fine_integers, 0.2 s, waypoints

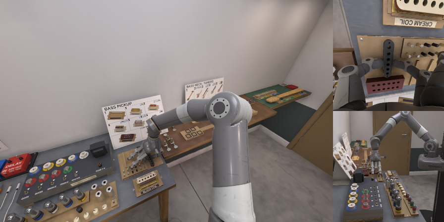R 533 234 11, -6 17 -98, -37 91 18, 22, tips 0 -24 158, 30 124 157, 0 21 160, -30 124 157. Base. Camera 28 152 745, 81 -4 -58, -5 -100 0
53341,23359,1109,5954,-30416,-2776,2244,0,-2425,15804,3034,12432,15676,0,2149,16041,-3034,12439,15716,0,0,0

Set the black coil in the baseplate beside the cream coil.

53338,23361,1119,5953,-30415,-2777,1310,0,-2118,15801,3034,12440,15667,0,1651,15997,-3034,12407,15802,6,1,-5
